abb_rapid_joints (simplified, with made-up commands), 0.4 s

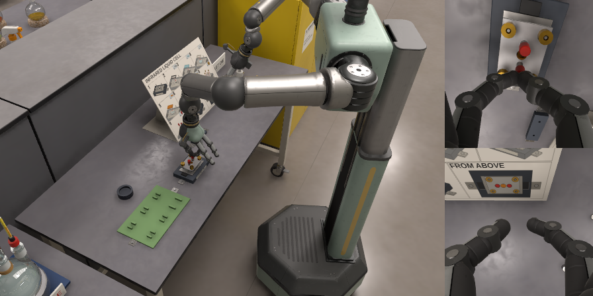R joints 100 75 -119 131 -65 -37 -108, 451 -374 143, 42 -16 -89, -36 -93 0, 17, tips 0 -18 145, 23 103 129, 0 16 146, -23 102 130. L joints 93 14 -118 81 -64 7 -40, 562 84 81, 0 0 -100, 96 -30 0, 0, tips 0 7 144, 23 -92 138, 0 -6 146, -23 -90 139. Torso joints 794. Base. Camera 368 1210 1146, 5 -74 -67, -100 -7 0
T_ROB_R: MoveAbsJ [99.6,74.6,-119.3,131.3,-64.7,-36.6,-108.1], v10, fine, tool0;
T_ROB_R: g_MoveTo 16.9;
T_ROB_R: Set_thumb [0.0,-18.4,144.9];
T_ROB_R: Set_index [23.0,102.6,129.1];
T_ROB_R: Set_middle [0.0,16.2,146.4];
T_ROB_R: Set_ring [-23.0,102.1,129.5];
T_ROB_L: MoveAbsJ [92.9,14.4,-117.9,81.1,-63.5,6.6,-39.6], v10, fine, tool0;
T_ROB_L: g_MoveTo 0.0;
T_ROB_L: Set_thumb [0.0,6.6,143.6];
T_ROB_L: Set_index [23.0,-91.5,138.3];
T_ROB_L: Set_middle [0.0,-6.0,145.9];
T_ROB_L: Set_ring [-23.0,-89.9,138.6];
Set_torso [793.7];
Set_base [0.0,0.0,0.0];

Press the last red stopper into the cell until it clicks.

T_ROB_R: MoveAbsJ [99.7,74.3,-119.2,131.0,-64.8,-36.3,-108.1], v10, fine, tool0;
T_ROB_R: g_MoveTo 17.0;
T_ROB_R: Set_thumb [0.0,-18.8,144.7];
T_ROB_R: Set_index [23.0,102.5,129.1];
T_ROB_R: Set_middle [0.0,16.0,146.4];
T_ROB_R: Set_ring [-23.0,102.0,129.6];
T_ROB_L: MoveAbsJ [91.4,13.7,-118.7,79.1,-62.5,6.4,-40.5], v20, fine, tool0;
T_ROB_L: g_MoveTo 0.2;
T_ROB_L: Set_thumb [0.0,-13.4,132.6];
T_ROB_L: Set_index [23.0,-94.6,135.8];
T_ROB_L: Set_middle [0.0,27.0,124.8];
T_ROB_L: Set_ring [-23.0,-87.7,140.1];
Set_torso [792.7];
Set_base [0.1,0.1,0.0];
